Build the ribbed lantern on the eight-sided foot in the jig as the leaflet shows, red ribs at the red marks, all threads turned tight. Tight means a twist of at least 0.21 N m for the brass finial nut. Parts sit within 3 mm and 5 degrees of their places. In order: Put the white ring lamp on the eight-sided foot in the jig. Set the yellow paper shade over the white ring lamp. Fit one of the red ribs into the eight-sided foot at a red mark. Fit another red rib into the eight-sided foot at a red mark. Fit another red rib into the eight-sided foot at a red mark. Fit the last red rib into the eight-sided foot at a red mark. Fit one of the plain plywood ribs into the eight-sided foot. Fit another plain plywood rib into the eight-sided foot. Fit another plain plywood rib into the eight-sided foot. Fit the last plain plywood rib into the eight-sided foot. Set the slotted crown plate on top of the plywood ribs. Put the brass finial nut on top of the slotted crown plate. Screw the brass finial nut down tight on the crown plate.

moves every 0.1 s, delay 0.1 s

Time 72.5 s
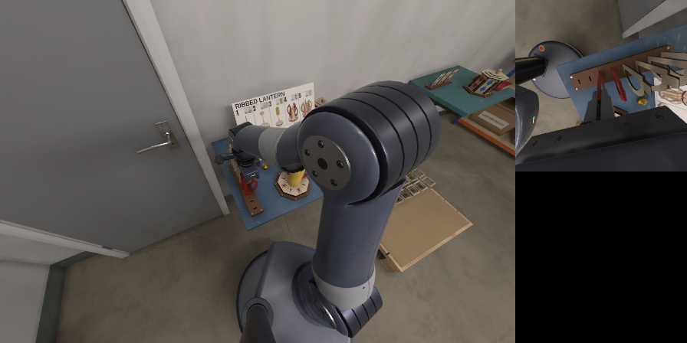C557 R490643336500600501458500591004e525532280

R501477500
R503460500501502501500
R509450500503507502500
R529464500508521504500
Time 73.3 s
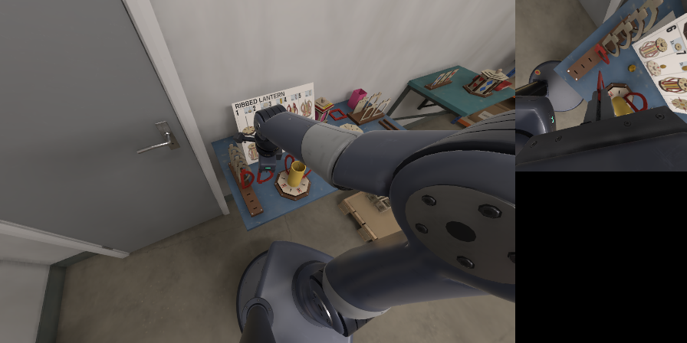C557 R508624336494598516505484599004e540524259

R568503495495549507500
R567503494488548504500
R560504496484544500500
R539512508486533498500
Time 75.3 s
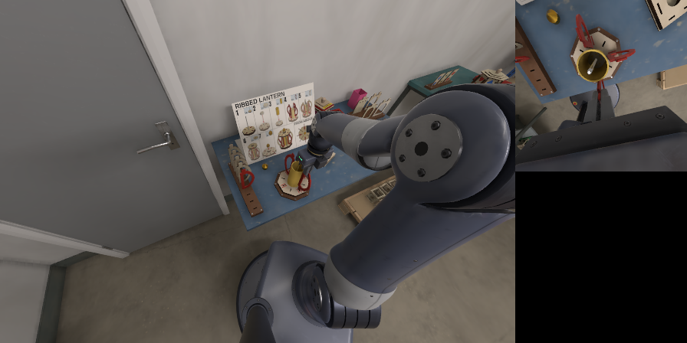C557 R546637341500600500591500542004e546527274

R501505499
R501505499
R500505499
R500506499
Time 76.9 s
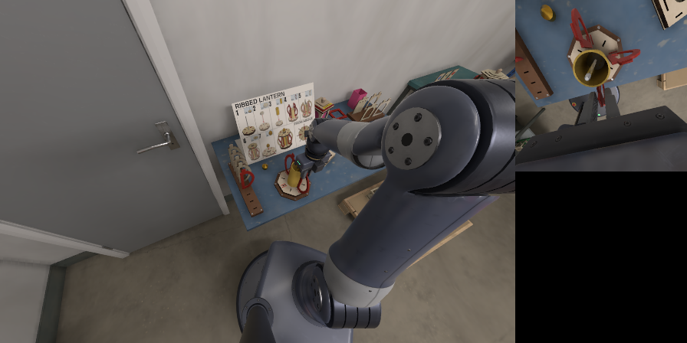C557 R546643341500600500591500542016e546529277

R500486499
R499473500501499500500
R497460500502498501505
R484464502506488501500
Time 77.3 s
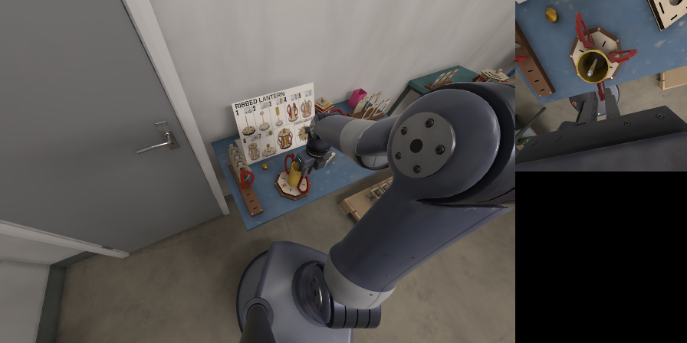C557 R546637341500600500591500542016e546527273

R465482505512474502500
R450496506514463501500
R444501505513459498500
R441502504509457495500
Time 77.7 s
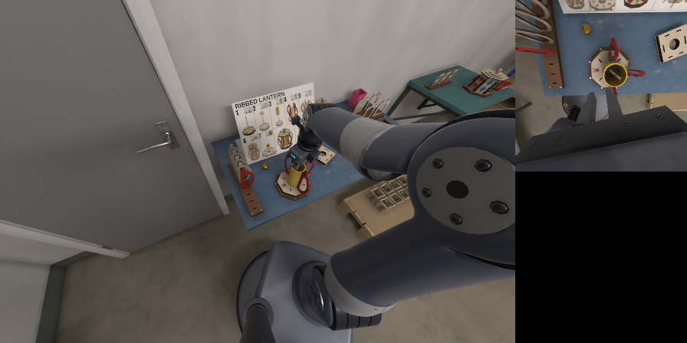C557 R532627343496599514571493570021e544525263

R440502504505456493500
R441503503500456492500
R443504501495456492500
R447503500491460492500
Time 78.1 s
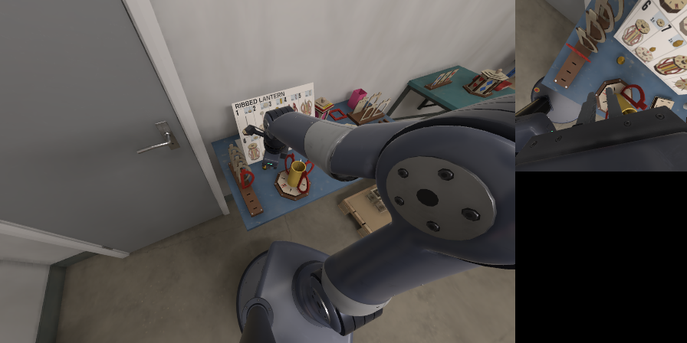C557 R507628345495598519513482597021e537526267

R454503499488465493500
R468505499490475496500
R483510499494486498500
R495509499498495500500
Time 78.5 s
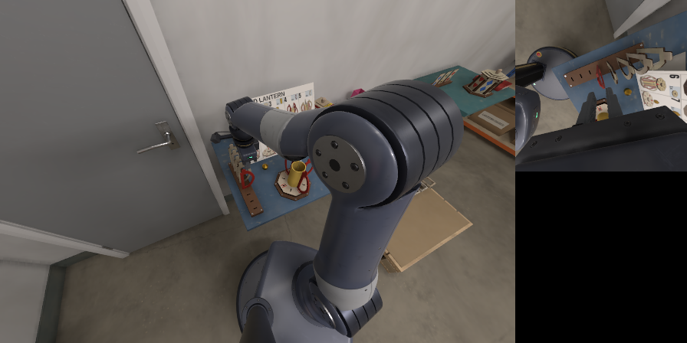C557 R488629344499600504466496594021e526532279

hold
R501500499
R501500499500500500500
hold
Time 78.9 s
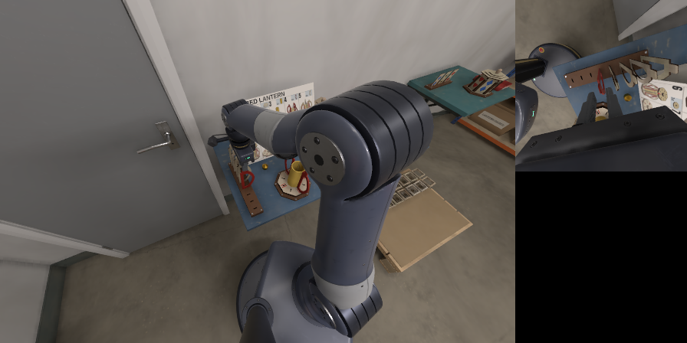C557 R486632344500600500458500591021e525533281

hold
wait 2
R501505499
R501512498
R501518498
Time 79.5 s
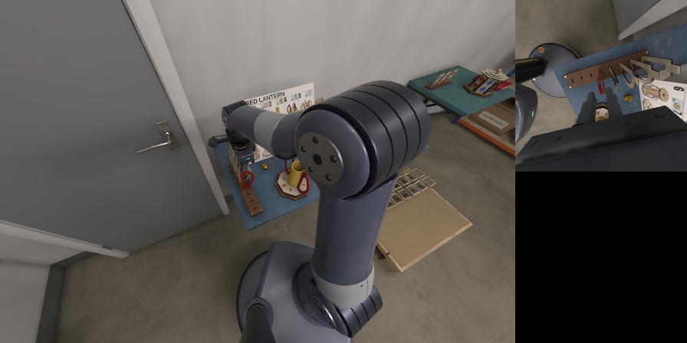C557 R486634344500600500458500591021e524533281

R501519499
R501517500
R501514499500500500479
R501507499
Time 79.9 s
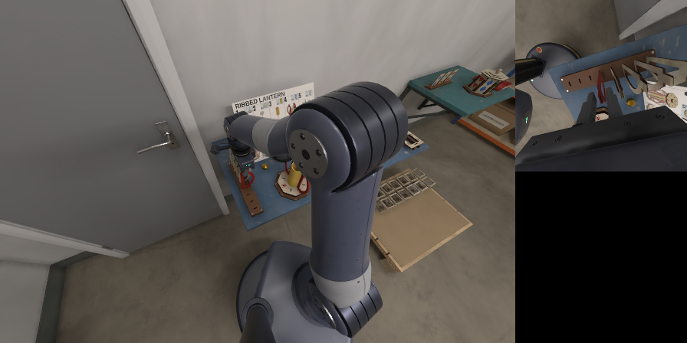C557 R486641344500600500458500591021e523535284

hold
hold
hold
hold
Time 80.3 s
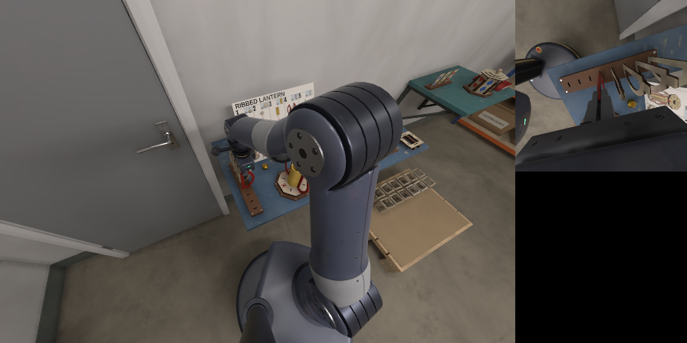C557 R486643344500600500458500591004e522535285

R501498499
R500490499
R501480499
R502464500500502500500
R504455501501507501500
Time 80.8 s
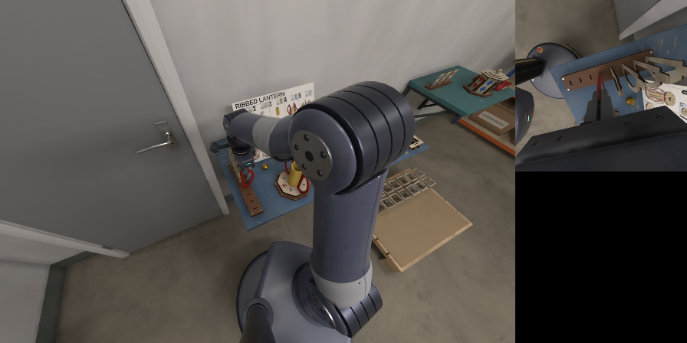C557 R486637344500600500458500591004e523534283

R510462501504521503500
R517478502507536505500
R521491503508544506500
R522497503506546507500
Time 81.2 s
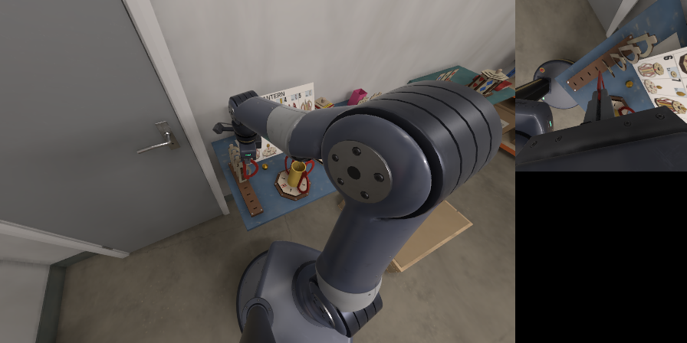C557 R491624345496600508496492600004e530529275

R523500502504547508500
R523501502503548509500
R524501501501549510500
R524501501499548510500
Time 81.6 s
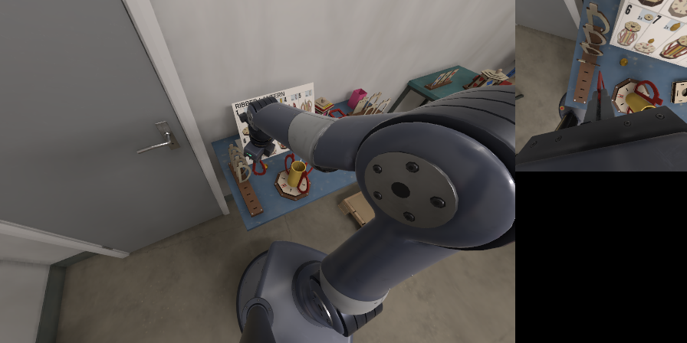C557 R500624346493598518563491577004e535527269

R524500501497549509500
R524501501496549509500
R524501500495548508500
R524501499494549507500
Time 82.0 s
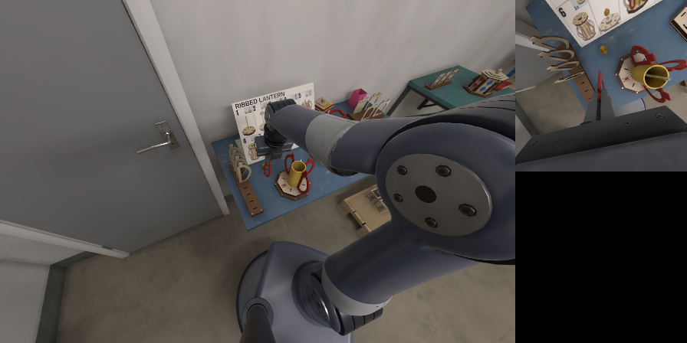C557 R509624347492598519597503524004e539526266

R524501499492548505500
R524501499491548504500
R524501499491547502500
R523503498490547501500
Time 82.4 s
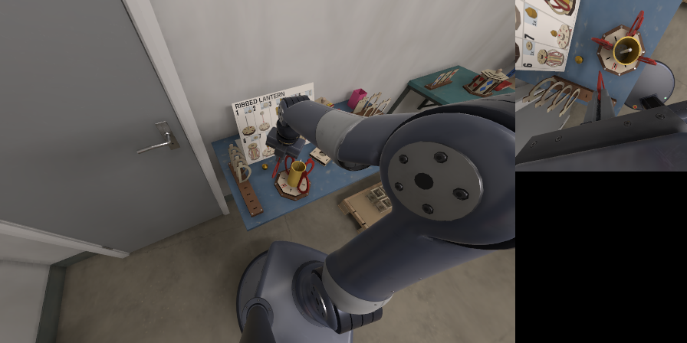C557 R520625347496599511584510446004e541526268

R520512498491540499500
R515520499493530498500
R509523499496518499500
R504520499
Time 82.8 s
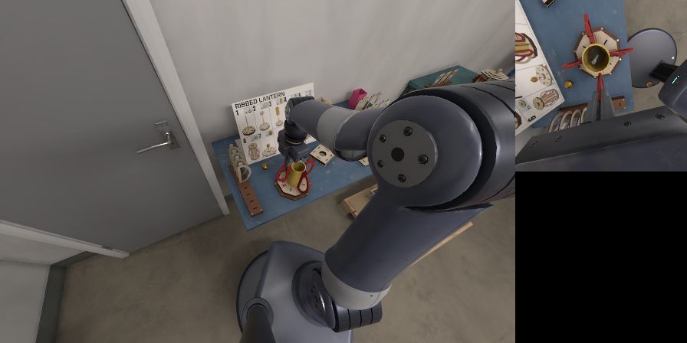C557 R528631346500600500545500410004e541528275

R501511498
R500503499
hold
hold
hold
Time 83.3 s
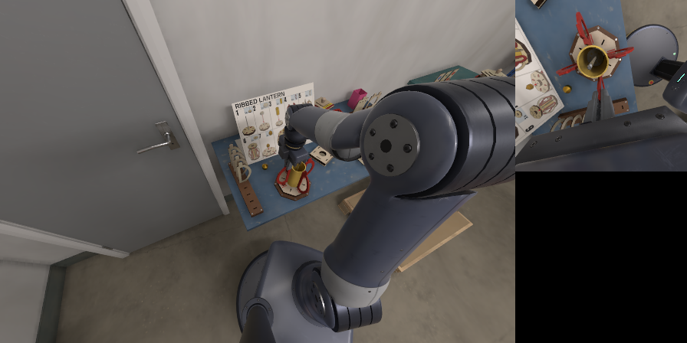C557 R528636346500600500542500409004e540529278

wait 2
R502501500
R503502501500501500500
R504503501
R504503501
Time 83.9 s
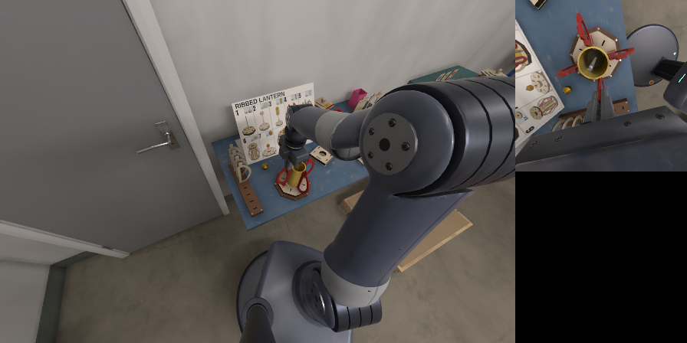C557 R529636346500600500542500409004e541529278

R503504501501500500500
R501505500
R501505499
R501505499
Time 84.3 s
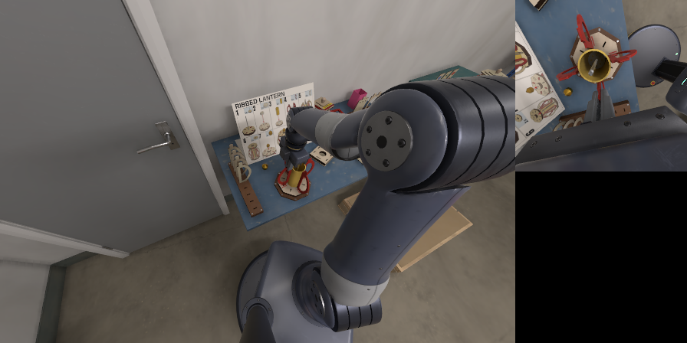C557 R530638347500600500542500409004e541530280

R501506499
R500506499
R500505499
R501505499
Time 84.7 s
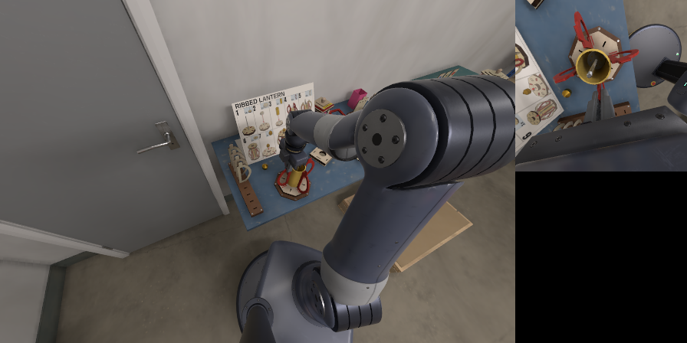C557 R530641347500600500542500409004e540530281

R501505499
R501504499
hold
hold
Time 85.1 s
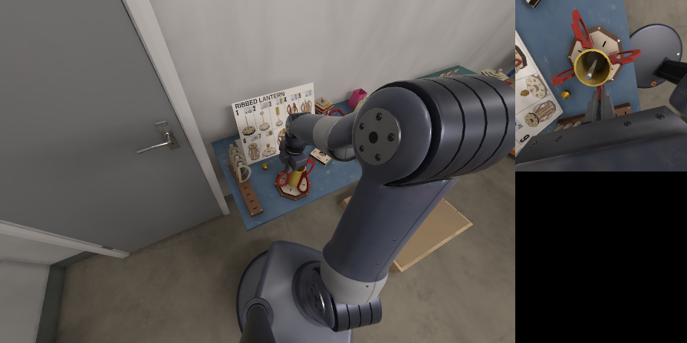C557 R530643347500600501542501409004e540531282

R501499499
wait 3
R500500500500500500512
hold
hold
R501499499
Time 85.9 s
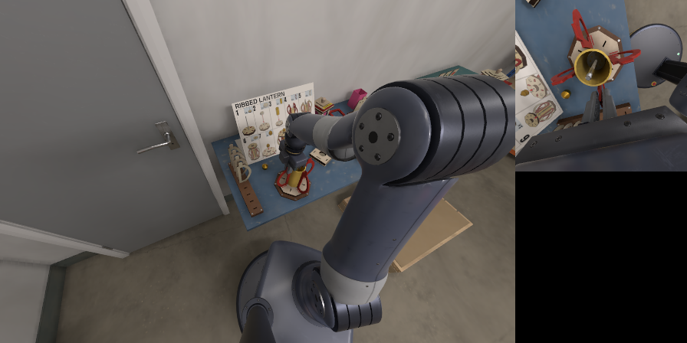C557 R530643347500600501542501409013e540531282

R501496499
R501488499
R500475500500499500500
R498459500501496501500
